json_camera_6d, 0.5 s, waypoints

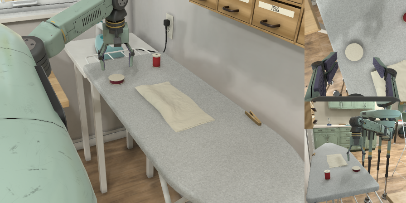R -126 -136 1191, -3 77 63, 99 -8 15, 86. Camera 1429, 1 -87 -49
{"arm": {"position": [-0.126, -0.136, 1.191], "rotation": [-0.166, -0.630, 0.758, 0.986, -0.080, 0.149], "gripper": 0.086}}

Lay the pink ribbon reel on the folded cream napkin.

{"arm": {"position": [-0.131, -0.093, 1.229], "rotation": [-0.164, -0.632, 0.758, 0.986, -0.077, 0.149], "gripper": 0.086}}
